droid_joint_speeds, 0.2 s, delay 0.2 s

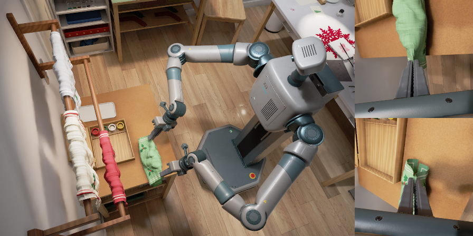R joints 70 33 -86 109 -139 76 -11, 677 -104 97, 53 9 -84, -85 1 -53, 4. L joints 73 35 -91 109 -137 71 -11, 680 112 98, 53 -12 -84, -85 1 -53, 2. Torso joints 709. Base. Camera 899 432 1448, -26 -40 -88, -93 34 13

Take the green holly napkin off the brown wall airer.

[-0.12, 0.03, -0.05, 0.16, -0.17, 0.05, 0.14, 0.98, -0.07, 0.04, -0.11, 0.17, -0.17, 0.03, 0.18, 1.00, -0.002, 0.000, 0.000, 0.00]
